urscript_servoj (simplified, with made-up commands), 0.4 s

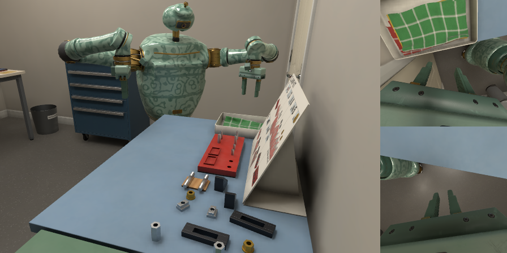R joints 130 68 -97 114 -119 125 -71, 464 -330 170, 0 0 -100, 96 -26 0, 21. L joints 116 50 -86 107 142 -122 36, 514 236 145, 0 -1 -100, -90 -44 0, 55. Torso joints 187. Base. Camera 1518 -482 430, -86 36 -36, 38 93 2
right: servoj([2.2736, 1.1790, -1.6968, 1.9899, -2.0692, 2.1767, -1.2402])
right: rq_move(205)
left: servoj([2.0202, 0.8713, -1.5038, 1.8642, 2.4722, -2.1331, 0.6311])
left: rq_move(127)
set_torso([0.187])
set_base([0.000, 0.000, 0.0000])

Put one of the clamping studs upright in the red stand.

right: servoj([2.2735, 1.1801, -1.6970, 1.9898, -2.0693, 2.1762, -1.2413])
left: servoj([2.0207, 0.8697, -1.5048, 1.8634, 2.4725, -2.1331, 0.6328])
set_base([0.000, -0.027, 0.0403])
